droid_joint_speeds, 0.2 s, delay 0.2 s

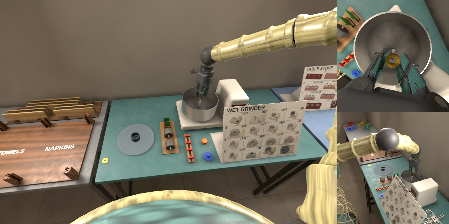R joints 122 38 37 96 -64 -59 5, 792 -283 1046, 0 1 -100, 56 -83 -1, 34. Torso joints 765. Base. Camera 130 -10 1614, 69 -8 -72, -12 -99 0

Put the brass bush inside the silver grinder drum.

[-0.14, -0.02, -0.01, -0.02, -0.09, 0.12, 0.05, 0.74, -0.004, 0.000, 0.000, 0.00]
